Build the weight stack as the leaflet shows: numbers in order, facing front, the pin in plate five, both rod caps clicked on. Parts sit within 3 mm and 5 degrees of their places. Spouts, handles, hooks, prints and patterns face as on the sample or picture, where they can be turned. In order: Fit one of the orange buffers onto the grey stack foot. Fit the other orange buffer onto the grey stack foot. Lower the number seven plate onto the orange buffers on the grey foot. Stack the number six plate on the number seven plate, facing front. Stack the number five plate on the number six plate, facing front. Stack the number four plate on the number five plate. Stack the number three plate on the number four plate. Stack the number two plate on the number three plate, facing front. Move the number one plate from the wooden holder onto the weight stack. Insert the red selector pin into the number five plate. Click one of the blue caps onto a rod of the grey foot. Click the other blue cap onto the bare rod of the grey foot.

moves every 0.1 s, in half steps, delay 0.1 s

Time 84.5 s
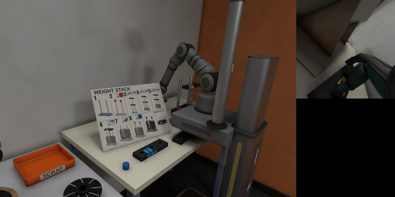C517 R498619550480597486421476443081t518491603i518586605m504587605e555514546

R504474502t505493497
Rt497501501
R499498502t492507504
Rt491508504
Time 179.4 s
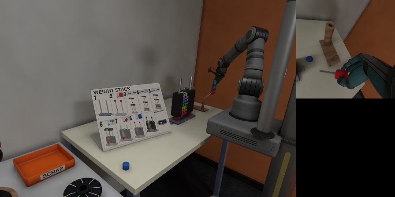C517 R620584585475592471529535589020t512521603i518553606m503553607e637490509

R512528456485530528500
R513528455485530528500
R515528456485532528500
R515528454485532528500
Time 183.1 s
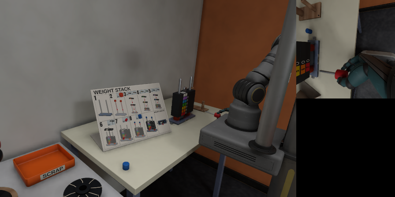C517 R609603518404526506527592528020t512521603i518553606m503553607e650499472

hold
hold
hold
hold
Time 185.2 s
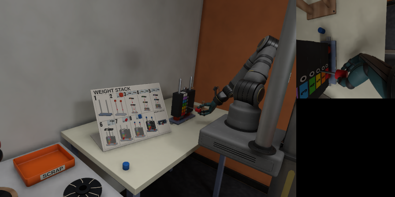C517 R586604539405529513531592523020t512521603i518553606m503553607e642502486

R497502501502500501500
hold
R495502504
R492504507
R490504511
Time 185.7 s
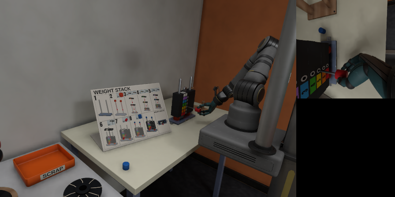C517 R585603539405528513531592524020t512521603i518553606m503553607e643502486

R488502510
R488502510
R488502510
R490502511
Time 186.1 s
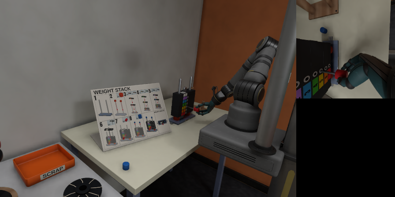C517 R583603541405528513531592523020t512521603i518553606m503553607e642503487

R490502511
R490502511
R490504511
R490504511
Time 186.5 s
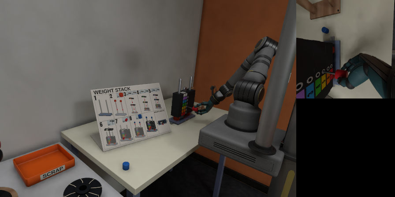C517 R581603542405528513531592524019t513521603i518553606m503553607e641503489

R490502511
R488502510
R488502510
R491504509
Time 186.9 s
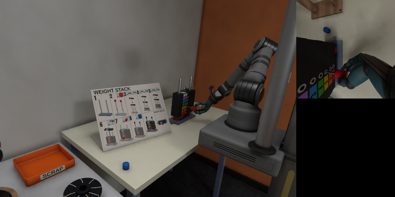C517 R580603544405529513531592524019t513521603i518553606m503553607e640503490

hold
hold
hold
R492500507
R485500512
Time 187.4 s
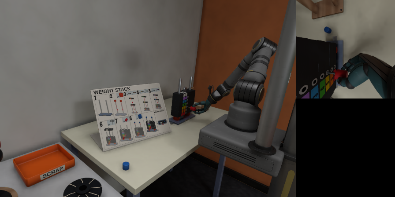C517 R579604545405529513531592524019t512521603i518553606m503553607e639504491

R479500518
R478502520
R478502520
R479502518
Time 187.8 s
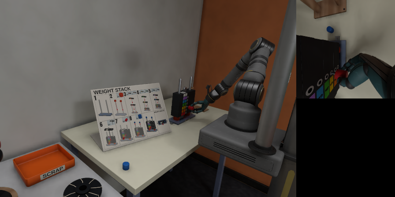C517 R576603548405529513531592524019t513521603i518553606m503553607e637504493

R483502516
R485502512
hold
Rt499502501i500497499m501497498
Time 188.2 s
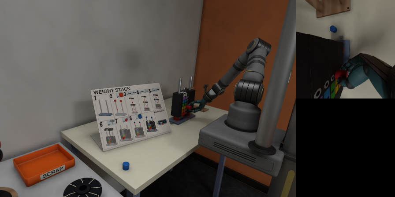C517 R573603550405529513531592523019t512521603i518553606m503553606e634505495

Rt500502502i500496498m501496497
Rt500504503i500494498m502494496
Rt502507501i500493497m501492495
Rt502507500i500494498m501494497
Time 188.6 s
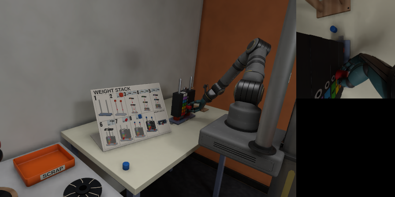C517 R573603551405529513531592523021t511519606i518552605m504553605e634505495

Rt501502499i500499500m500498500
R494500503498500499500t500500499i500502501m499501501
Rt500499499i500503501m499502501
Rt500498499i500503500m499502500
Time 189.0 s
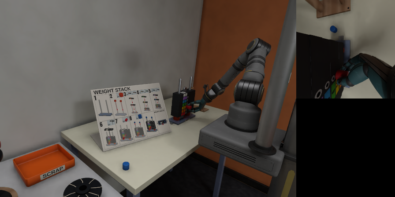C517 R573603551405529513531592523022t511518606i518553605m504554605e634505496

Rt500497500i500503500m500502500
Rt501495500i500507500m500506500
Rt501492499i500511500m500512500
Rt502493499i500511500m500511500
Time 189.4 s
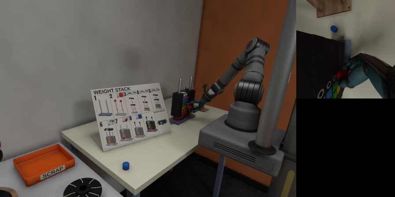C517 R572603551405529513531592523029t511516605i518557606m503557606e633504496

Rt501496499
Rt501499500
hold
R501502498
R509502491
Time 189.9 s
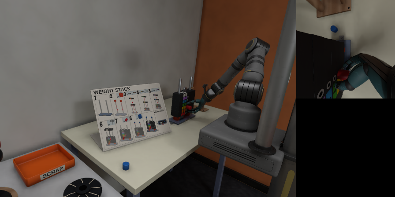C517 R572603551405529513531592523046t512510605i518568606m503568606e633504496

R518502478500498500500
R530500452500490496500
R534496432500482491500
R520492424499472486500
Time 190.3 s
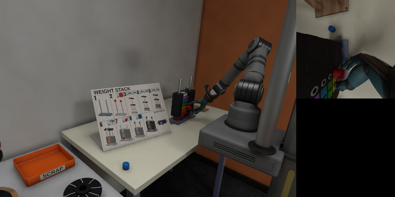C517 R575603547405530511531592523046t512510605i518568606m503568606e635503493

R496490430499464481500
R475488441500458479500
R460488452501458480500
R452488459503458481500
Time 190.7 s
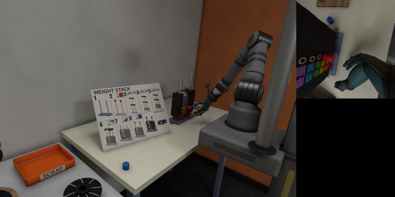C517 R576601534408539492536588530046t512510605i518568606m503568606e628496487

R447488463504458480500
R444488466506458480500
R441486466508458481500
R438486463509458482500
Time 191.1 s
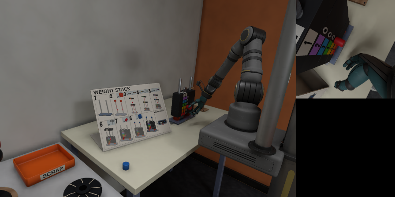C517 R567599526419551470537583542046t512510605i518568606m503568606e617492484

R436488459509460482500
R434488454511460483500
R431488447511458483500
R429488442513458484500
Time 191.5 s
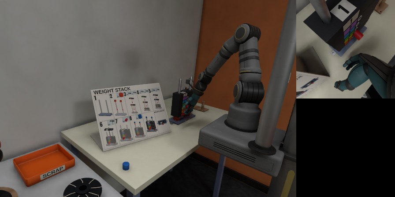C517 R557596518435562455533576556046t512510605i518568606m503568606e609489480

R427488437515458485500
R426488427515460488500
R421488418515460488500
R418488407515460490500
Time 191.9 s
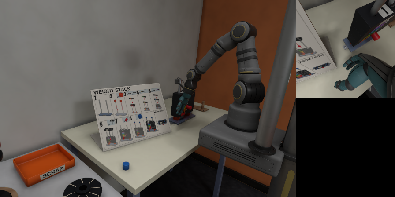C517 R544594506455571446524567570046t512510605i518568606m503568606e602488475

R416490401516460491500
R418492398516460491500e468504488
R418496398517460493500
R421500402519460494500
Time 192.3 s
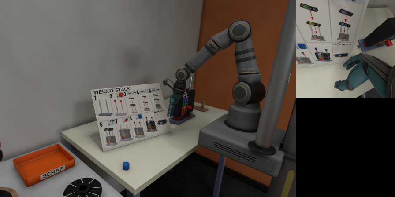C517 R530592488474580445509558581046t512510605i518568606m503568606e596488470

R426506404518458496500
R432510410520458497500
R437512414520460497500
R439514418521460500500
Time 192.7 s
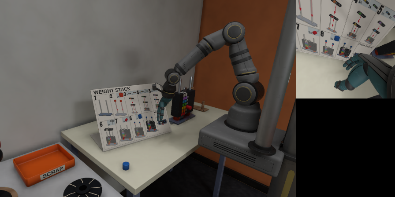C517 R517593471491587451489548587046t512510605i518568606m503568606e587490470

R443518420520460501500
R445520424520458501500
R446522426519458503500
R449524430519460503500
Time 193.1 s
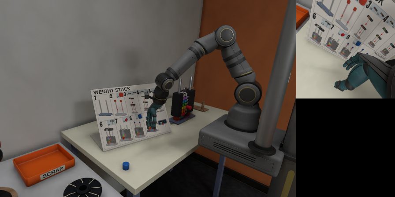C517 R506595456503592462466537587046t512510605i518568606m503568606e577495467

R451524431520460506500e451532477
R452526432519460508500
R454526433518458509500
R456528434518458509500
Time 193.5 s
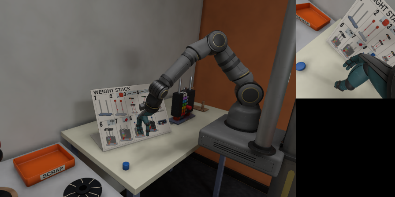C517 R497600444509597475444525579046t512510605i518568606m503568606e567501462

R456528434517458511500
R456530434516460513500
R455532435516460513500
R459534440516462513500
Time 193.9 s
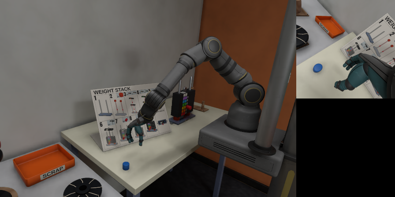C517 R489605432508599489424513563046t512510605i518568606m503568606e560508456

R464534445513466514500
R472530458508474511500
R483526473505482507500
R492516489
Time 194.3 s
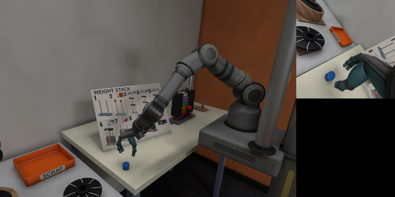C517 R481610422502600498411503546046t512510605i518568606m503568606e555514448

hold
R499502502
hold
hold
hold
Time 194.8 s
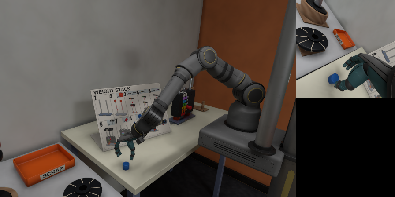C517 R480612420501600500410501543046t512510605i518568606m503568606e554516447

hold
R501500503
R503500504
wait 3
R502514501
R503528499501498503500
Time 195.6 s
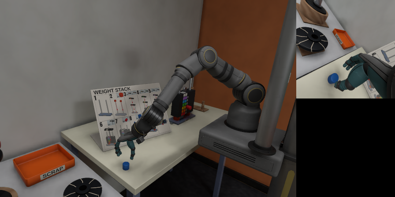C517 R480612420501600500410501543046t512510605i518568606m503568606e555516447

R504542497
R503548499
R501544498e486528497
R502536501
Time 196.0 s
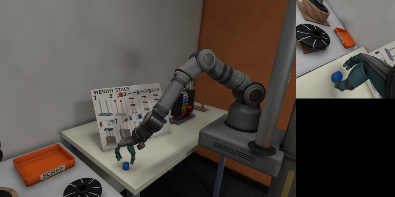C517 R481618420500600500409500542046t512510605i518568606m503568606e553519445

R502522501
R501510503
hold
hold
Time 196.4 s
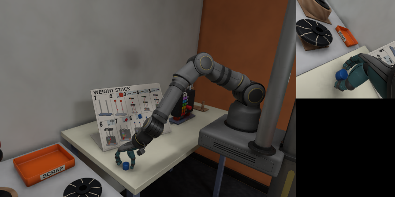C517 R481623420499600500409499542046t512510605i518568606m503568606e551522445

Rt500503500i499497500m500497500
Rt500506500i499495500m500495500
Ri500495500m500494500
Rt500505500i500494500m500494500
Rt500505500i500494500m500494500
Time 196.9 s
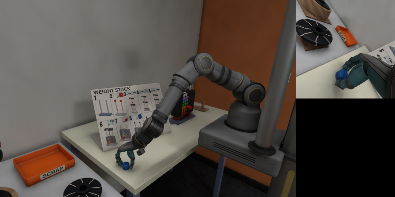C517 R481623420499600500409499542036t512515605i518563606m503563606e551522445

Ri500494500m500494500
Rt500505500i500493500m500494500
Rt500505500i500493500m500494500
Rt500506500i500493500m500494500
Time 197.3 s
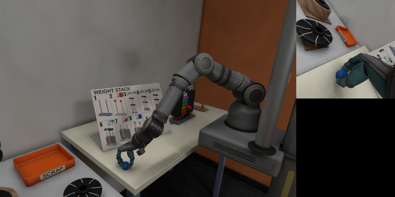C517 R481623420499600500409499542024t513519605i518556606m503556606e551522445

Rt500501499i500499499m500494499
Rt501506499i500496499m500499499
Rt501511497i500493497m500499498
Rt501516496i499490497m500498498
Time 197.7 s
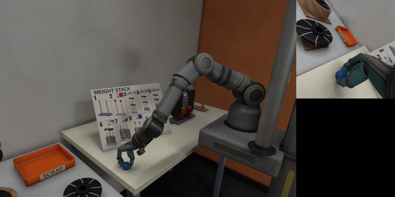C517 R481623420499600500409499542022t513519605i518554606m503553606e551522445

Rm500496498
R501500503
R501490503i500490497
R502474505
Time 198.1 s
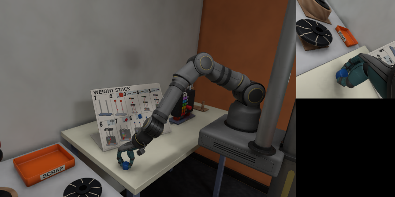C517 R481623420499600500409499542020t512521604i517554606m503554605e551522445

R508448515500504500500
R515426531500506500500
R526410550500508500500
R533402565500512500500
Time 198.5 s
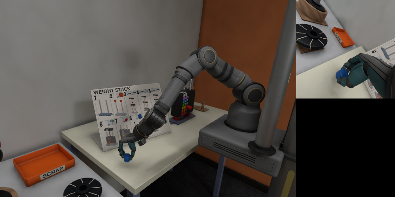C517 R482612423499600500410499544020t512521604i518554606m503554605e554516448

R540402573500514500500
R545404578501514498500
R549408583501514498500
R552414586501514498500
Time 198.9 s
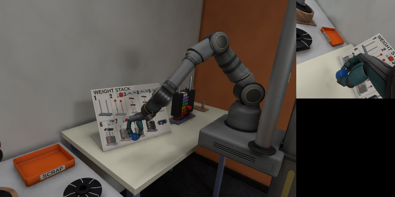C517 R489595436499600500414499551020t512521604i518554606m503554605e566501454

R555422593500514500500
R559432599501512498500
R560440604501510498500
R561446607501508498500
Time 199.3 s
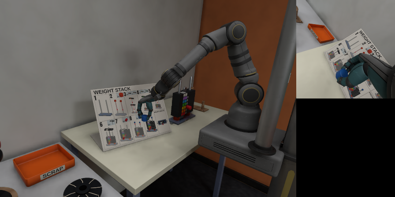C517 R499580452499600500418499558020t512521604i518554606m503554605e583490457

R560450609500508500500
R560454609500506500500
R561458611501506498500
R561460611501506498500
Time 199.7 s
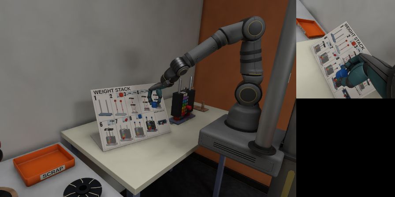C517 R510571472499600500421499561020t512521604i518554606m503554605e599485455

R561460611
R561462611500504500500
R560462613500504500500
R560464613501504498500
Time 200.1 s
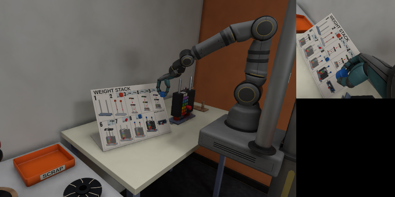C517 R522563492499600500423499564020t512521604i518554606m503554605e609484451

R560464613501504498500
R563466612
R563466612501502498500
R562466614501502498500t503513497i499489497m501496499
